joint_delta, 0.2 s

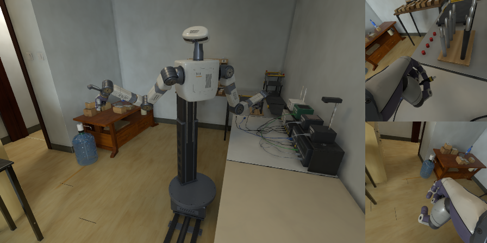R joints -44 15 103 109 8 -105 87, -190 -692 286, 4 -33 -94, -99 -13 0, 11, tips 17 28 106, 17 66 108, 7 43 74, -10 40 66, -21 39 59. L joints 0 22 92 86 -38 -89 89, -49 751 118, -1 30 -95, 100 3 0, 0, tips 18 -36 106, 19 -56 109, 6 -45 62, -10 -43 55, -22 -42 50. Torso joints 830. Base. Camera 1206 -669 719, -83 39 -39, 43 90 -1

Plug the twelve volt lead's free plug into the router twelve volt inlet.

R500500500500500500500501t500500500i500500500m500500500r500500500l500500500 L484499490538551503406501t502485491i503517488m500500500r500500500l501501501 B500500500
